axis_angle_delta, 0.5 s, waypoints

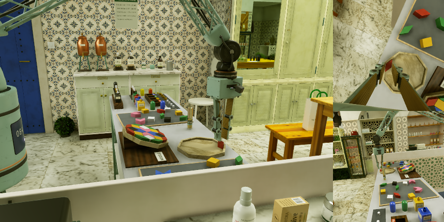R 925 -94 813, 0 0 -100, -96 -28 0, 28. Camera 449 -1046 1204, 23 93 -27, 97 -24 1

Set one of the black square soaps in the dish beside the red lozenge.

position: -1.2 3.4 8.7; rotation: 0.08 0.03 1.00 4.4; gripper: 4.8
